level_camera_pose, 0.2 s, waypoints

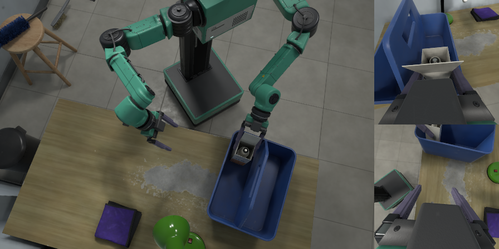R -59 927 237, 50 86 -12, -24 0 -97, 80. L 221 1006 204, -29 61 -74, -93 0 36, 61. Camera 1130, 0 96 29, 100 0 0
R485732309550586488476500403080 L555752301471561426407500536061

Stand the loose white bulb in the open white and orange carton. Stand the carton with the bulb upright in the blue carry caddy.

R485732309550586487476500403080 L555752301471561426407500536059
